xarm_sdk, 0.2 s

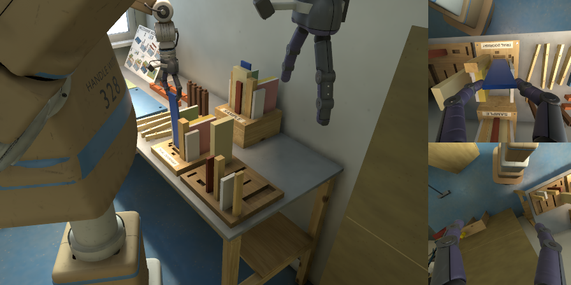R 391 -122 576, 0 0 -100, 0 100 0, 126, tips 0 -74 146, 0 74 147. L 211 595 252, 5 -6 -100, -47 88 -7, 51, tips 0 34 145, 0 -34 146. Base. Camera 185 -550 779, 14 83 -55, 99 -15 1
right.set_servo_cartesian([390.5, -122.1, 576.0, -179.9, -0.1, 180.0])
right.set_gripper_position(850)
right.move_thumb(0.0, -74.4, 146.1)
right.move_index(0.0, 73.6, 146.7)
left.set_servo_cartesian([210.5, 595.2, 252.3, -175.8, 1.2, -151.6])
left.set_gripper_position(343)
left.move_thumb(0.0, 33.8, 145.4)
left.move_index(0.0, -33.7, 146.1)
base.move(0.0, 0.0, 0.0)

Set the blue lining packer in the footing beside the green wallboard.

right.set_servo_cartesian([391.3, -122.0, 575.6, -179.8, -0.1, 180.0])
left.set_servo_cartesian([211.1, 595.1, 252.5, -175.8, 1.2, -151.7])
left.set_gripper_position(243)
left.move_thumb(0.0, 2.5, 134.4)
left.move_index(0.0, 12.4, 125.9)
